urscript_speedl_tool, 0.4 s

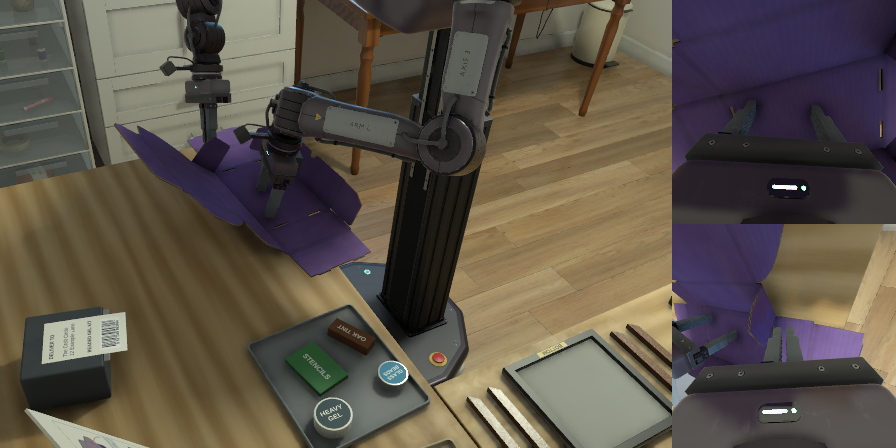R -220 760 1216, 7 88 -47, -65 40 65, 6. L -86 806 1071, -24 97 -6, -27 0 96, 79. Base. Camera 1623, 4 63 78, 100 -7 0

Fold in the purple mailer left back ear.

speedl(in_tool([-0.043, -0.041, -0.050, -0.07, -0.22, -0.66]), a=5) # right
rq_move(98) # right
speedl(in_tool([0.010, -0.059, -0.106, -0.36, -0.02, -0.21]), a=5) # left
rq_move(199) # left
set_base([0.000, 0.000, 0.000])
